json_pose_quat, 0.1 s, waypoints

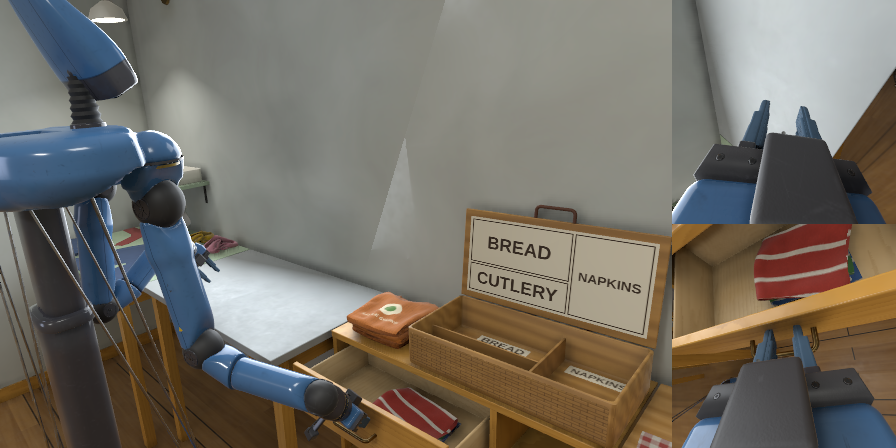R 367 -523 746, 68 19 -71, 0 -97 -25, 26. L 426 267 930, 56 0 -83, -83 0 -56, 40. Base. Camera -356 -1269 1547, 65 71 -27, 72 -69 -7
{"right": {"position": [0.367, -0.523, 0.746], "rotation": [0.119, -0.924, 0.048, -0.360], "gripper": 0.026}, "left": {"position": [0.426, 0.267, 0.930], "rotation": [0.210, -0.675, 0.676, -0.208], "gripper": 0.040}, "base": [0.000, 0.000, 0.000]}

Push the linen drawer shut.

{"right": {"position": [0.419, -0.523, 0.746], "rotation": [0.119, -0.923, 0.047, -0.362]}, "left": {"gripper": 0.039}}
